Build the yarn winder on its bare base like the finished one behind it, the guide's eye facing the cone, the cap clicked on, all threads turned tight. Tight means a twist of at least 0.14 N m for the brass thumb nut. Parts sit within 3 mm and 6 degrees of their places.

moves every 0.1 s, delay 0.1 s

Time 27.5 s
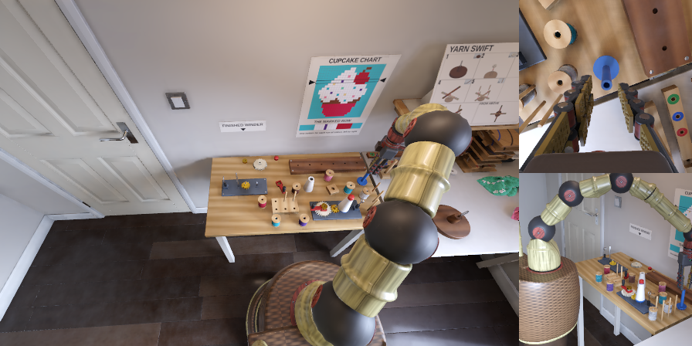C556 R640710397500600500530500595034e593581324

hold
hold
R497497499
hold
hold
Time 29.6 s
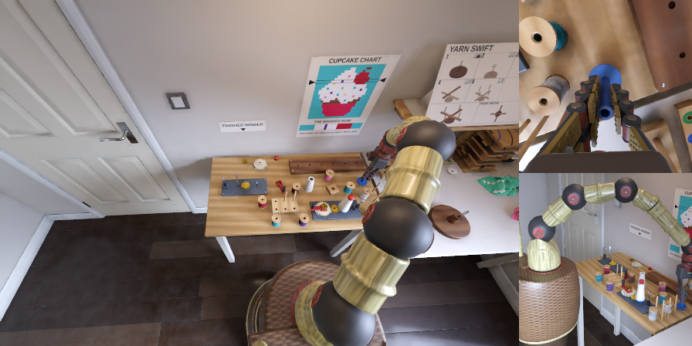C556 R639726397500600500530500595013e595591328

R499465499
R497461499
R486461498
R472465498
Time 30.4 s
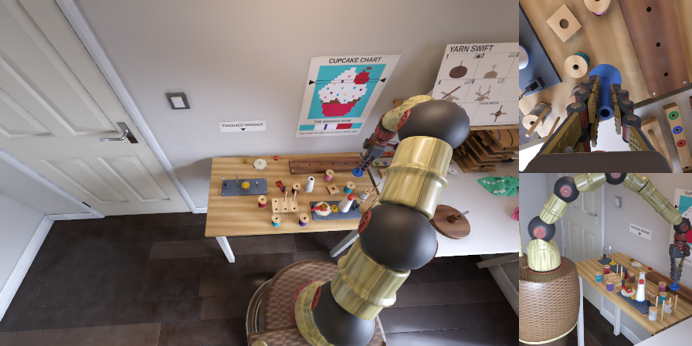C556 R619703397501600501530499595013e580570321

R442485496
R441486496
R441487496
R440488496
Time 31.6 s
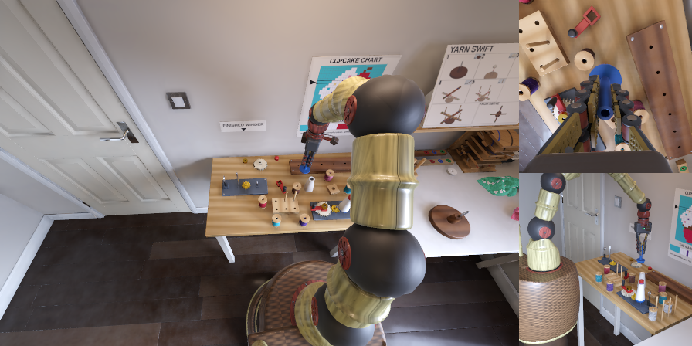C556 R547691394501600500531499595013e546555312

R441492497
R441492497
R441493496
R441494496
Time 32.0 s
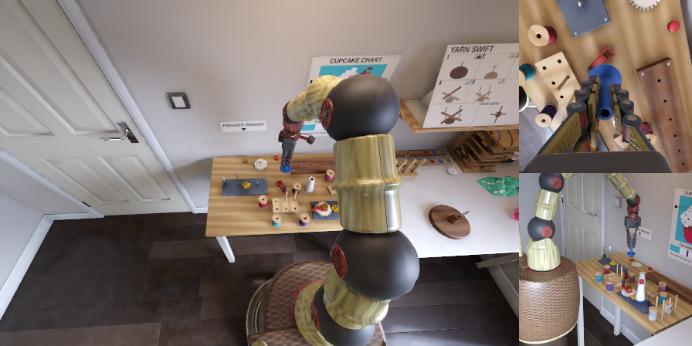C556 R526689393501600500531500595013e536554311

R442494497
R442494497
R442495496
R442496496500500502500
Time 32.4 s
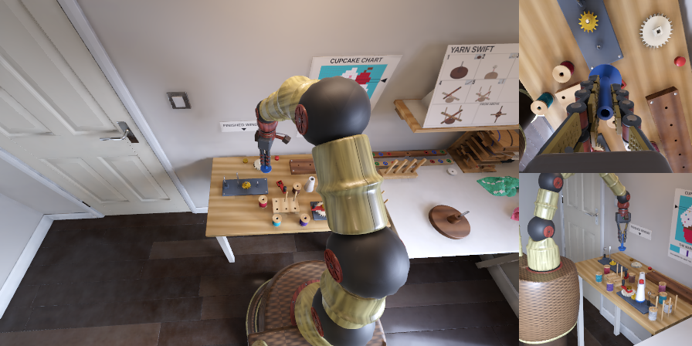C556 R502687392501600500531499595013e526555311

R443496497
R445497497
R453499497
R463501497
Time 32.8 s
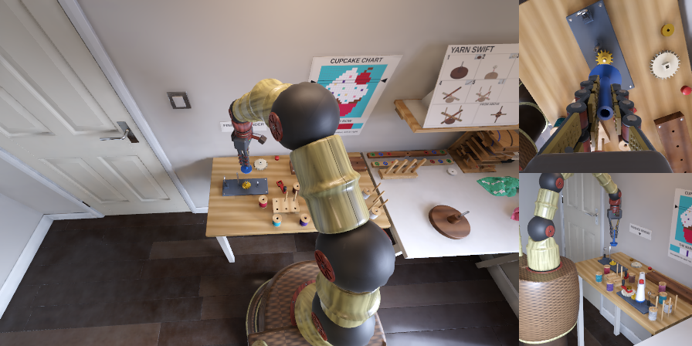C556 R480687392501600500531500595013e516558312

R477505498
R488507499
R496506498
hold
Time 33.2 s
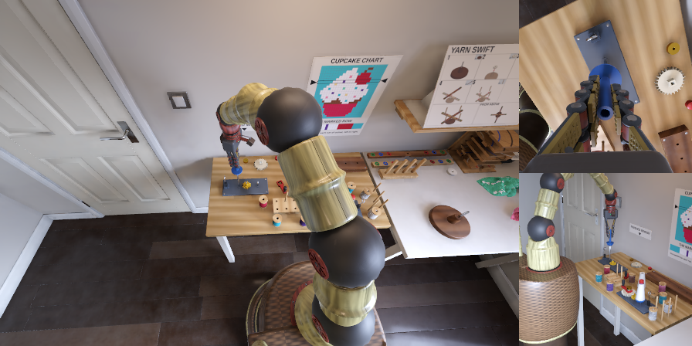C556 R474690391500600500531500595013e513561313

hold
hold
hold
hold
hold
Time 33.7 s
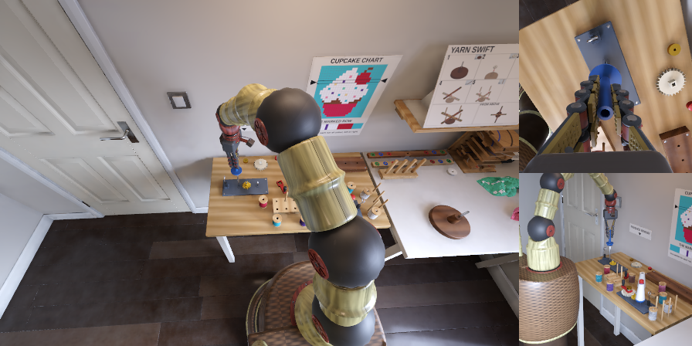C556 R473690391500600500531500595013e513561313

R503498500
hold
hold
hold
hold
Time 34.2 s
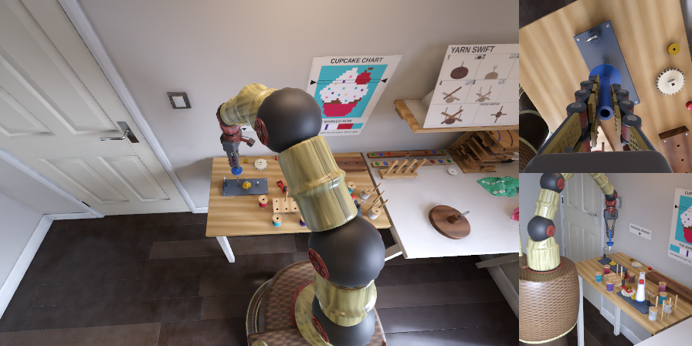C556 R474690391500600500531500595013e513561313

R502499499
R502501499
R502503499
R501504499
R501504499
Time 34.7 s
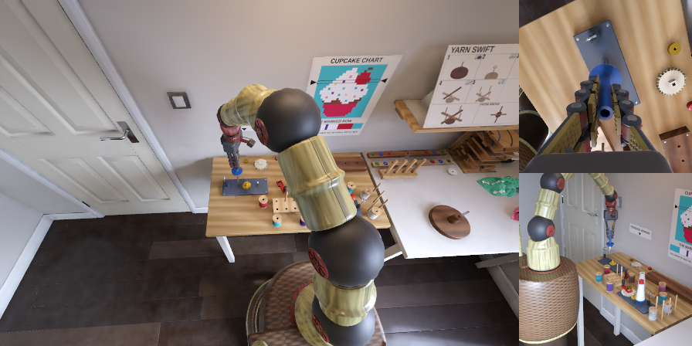C556 R474691391500600500531500595013e513561314

R501504499
hold
Re495502509
R502498499
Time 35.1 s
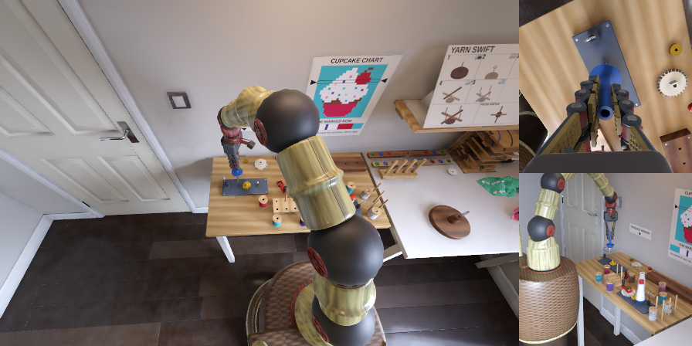C556 R474693391500600500531500595013e512562314

hold
hold
hold
R501508499
R501519499
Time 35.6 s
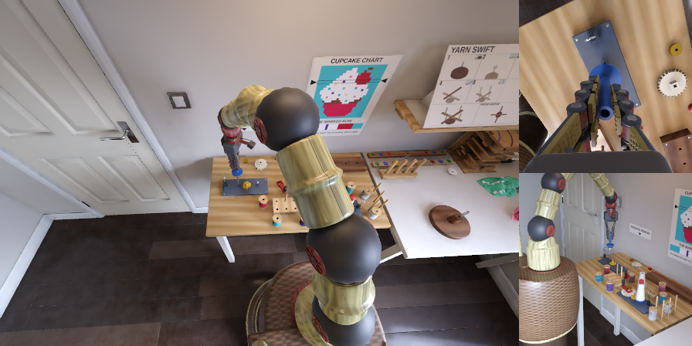C556 R474693392500600500531500595013e512562315

R501532499
R501537499
R502541499
R502539498
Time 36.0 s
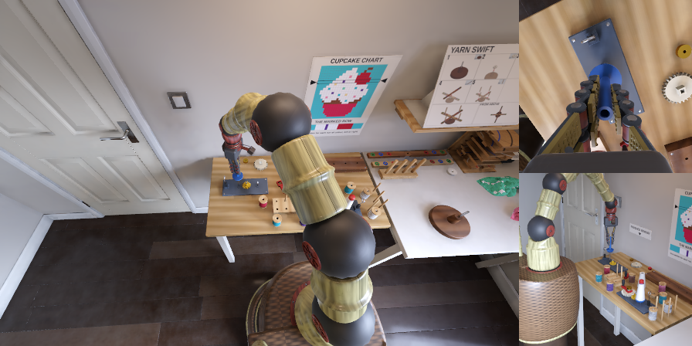C556 R474706392500600500531500595013e509569320

R502531498500498500500
R502522498500495500500
R502511499500490500500
R502504499500486500500
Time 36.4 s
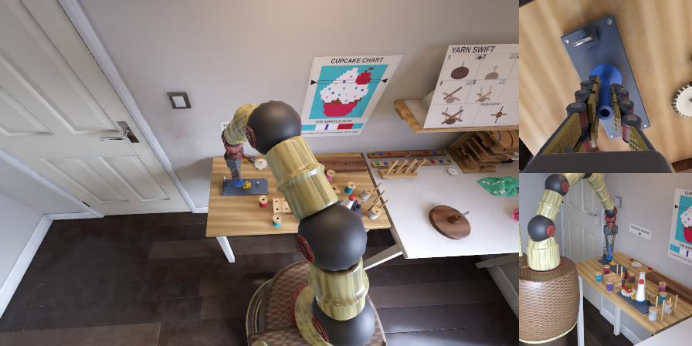C556 R474719391500600500526500596013e508575324

R502500499500482500500
R502500498501480499500
R502500498501480499500
R502500498500480500500
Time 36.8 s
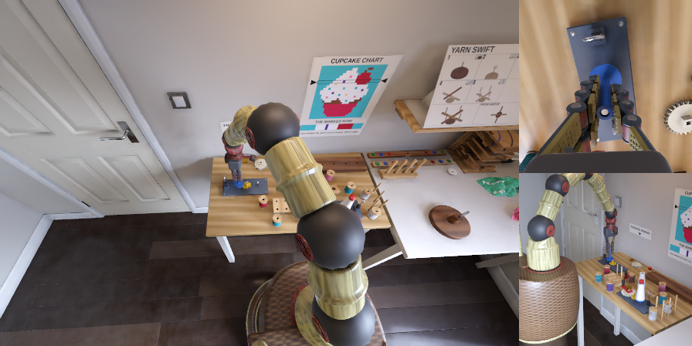C556 R474720391500600500502500600013e507576324

R502501499500483500500
R502502499500486500500
R502503498500491500500
R502504498500495500500
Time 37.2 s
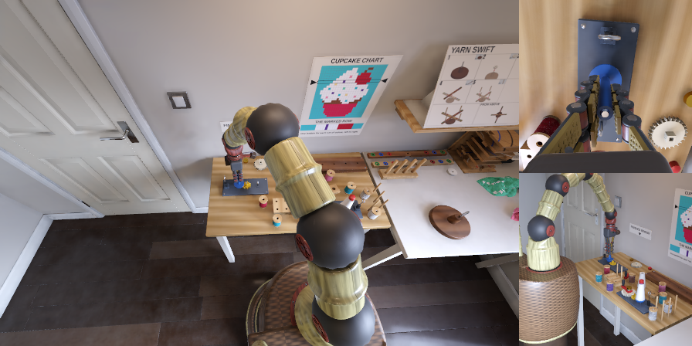C556 R474721392500600500480500598013e507577325

R502503498
R502502499
R502500499
hold
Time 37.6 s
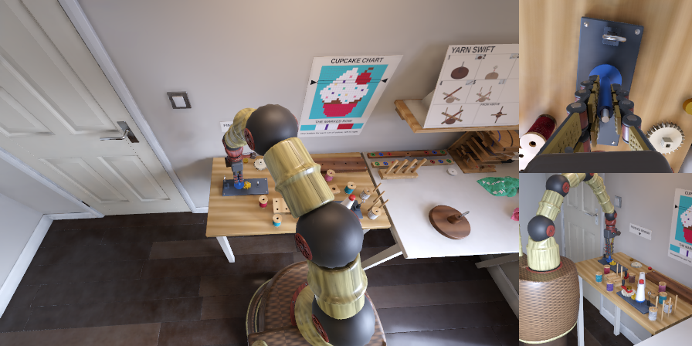C556 R474723391500600500477500597013e507578325

hold
R502499498500500500513
hold
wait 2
R501498499
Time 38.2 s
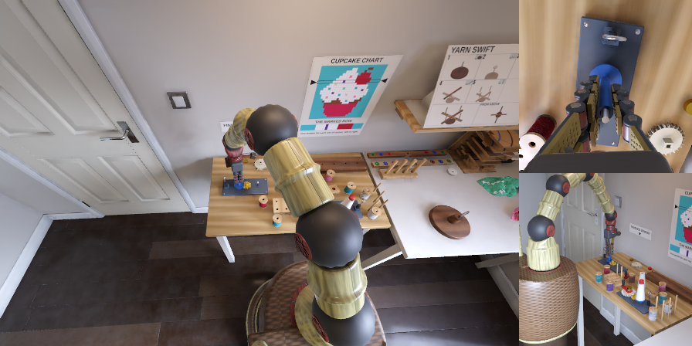C556 R474723391500600499477501597020e507578325

hold
R500492500
R501484499
R501473499
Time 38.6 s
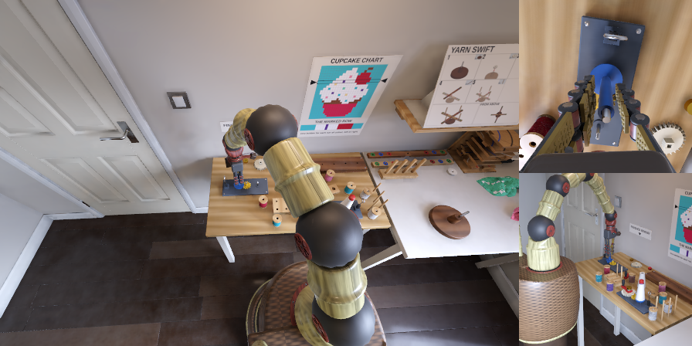C556 R474722391500600500477500597027e507576324

R502465499
R505464499500500500529
R511471499
R525481499
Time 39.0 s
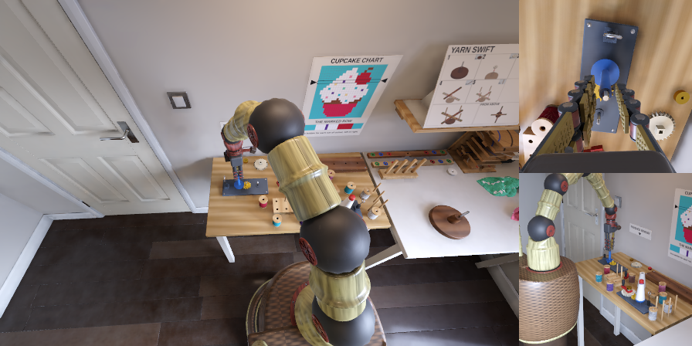C556 R475709391500600500477500597027e510569320

R541488500
R554493499500500500500
R559496498
R559498498
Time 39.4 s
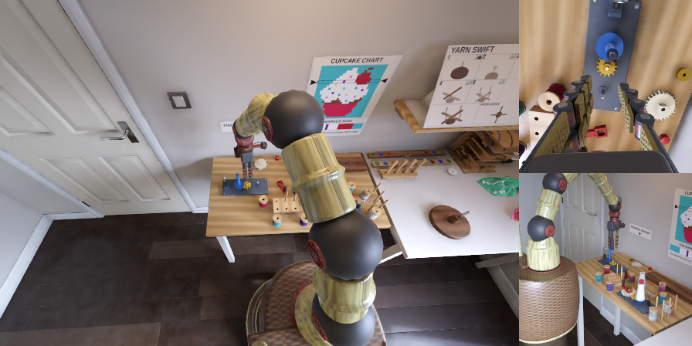C556 R491706391499600500477500597043e520564318

R559500499
R559501499
R559502498
R559501499
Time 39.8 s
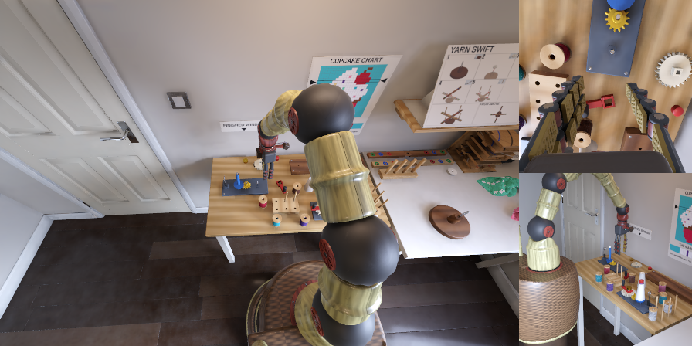C556 R517706391499600500477500597056e532561318

R559502499
R559503498
R559504498
R559505499
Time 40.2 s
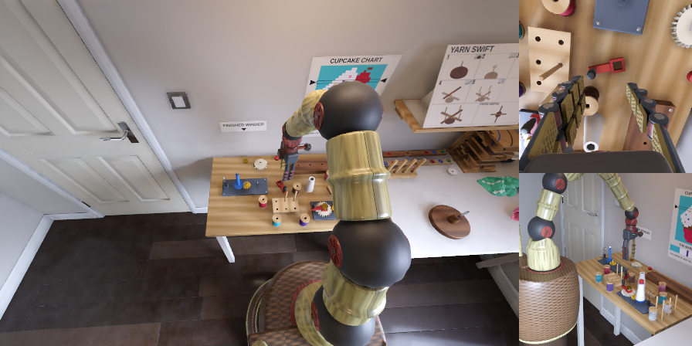C556 R537708390499600500477500597056e543561319

R558506499
R553507499
R545508499
R534509499
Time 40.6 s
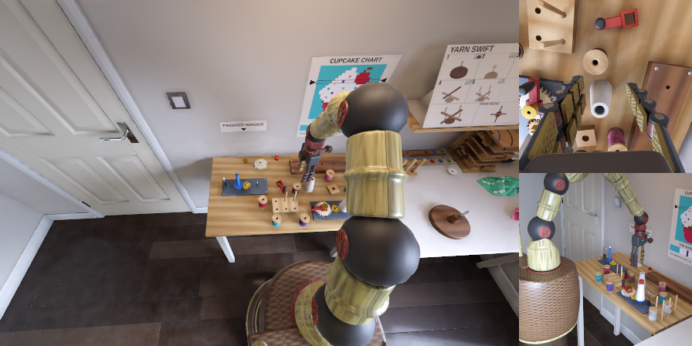C556 R561711390499600500477500597056e553564320

R521509499
R510507499
R503503499
hold
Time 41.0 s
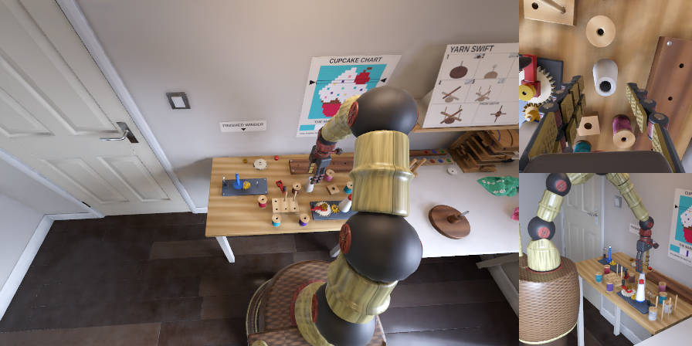C556 R566715390499600500477500597056e556566322

R500498499501500499500
hold
hold
hold
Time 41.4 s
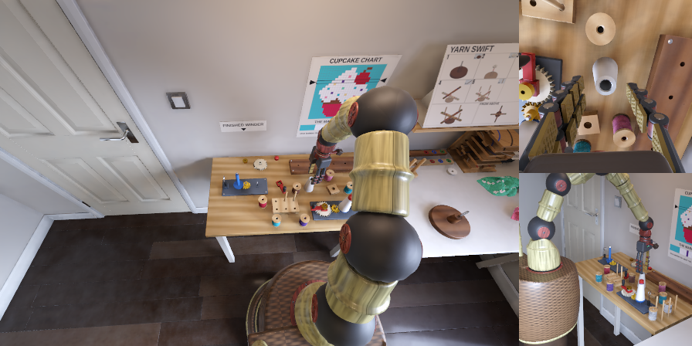C556 R567715390500600500477500597056e556566322

hold
R498499498
hold
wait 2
R500505499
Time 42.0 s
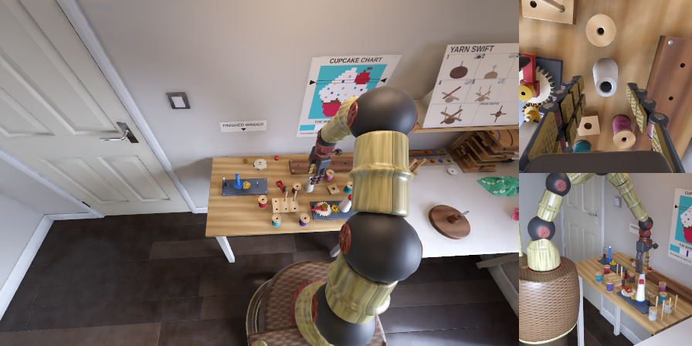C556 R566715390500600500477500597056e556566322

R500512499
R499520499
R499522500500500500470
R500520499
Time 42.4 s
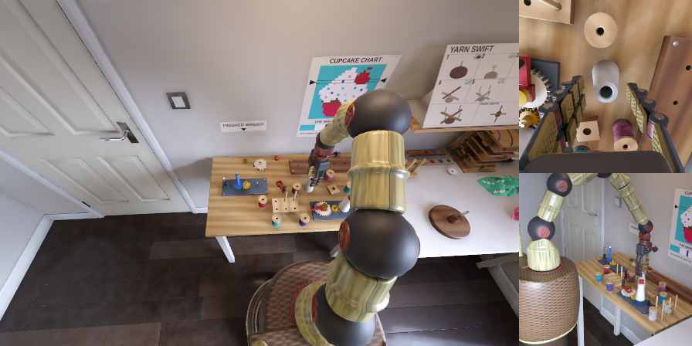C556 R566722390500600500477500597056e556570325

R500513499
R500505499
hold
hold
